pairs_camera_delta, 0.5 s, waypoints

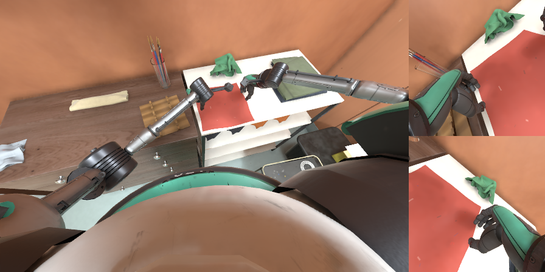R 203 -208 679, -1 44 90, -24 -87 42, 36, tips 15 21 124, 21 72 125, 4 72 125, -13 73 121, -28 75 109. L -19 -155 656, -1 44 90, 23 88 -42, 36, tips 15 -21 124, 21 -72 125, 4 -72 125, -13 -72 122, -28 -75 109. Base. Head -12 63. Camera 723, 1 -43 -90

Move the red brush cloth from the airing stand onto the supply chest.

R: position x=-1 y=+11 z=+31 rotation rx=+0.5 ry=+0.4 rz=-0.2 grip=+1 thumb thumb_x=+0 thumb_y=+0 thumb_z=+0 index index_x=+0 index_y=+0 index_z=+0 middle middle_x=+0 middle_y=+0 middle_z=+0 ring ring_x=+0 ring_y=+0 ring_z=+0 little little_x=+0 little_y=+0 little_z=+0 | L: position x=+3 y=+9 z=+29 grip=-1 thumb thumb_x=+0 thumb_y=+0 thumb_z=+0 index index_x=+0 index_y=+0 index_z=+0 middle middle_x=+0 middle_y=+0 middle_z=+0 ring ring_x=+0 ring_y=+0 ring_z=+0 little little_x=+0 little_y=+0 little_z=+0 | base forward=+0 left=+0 turn_left=+0.0
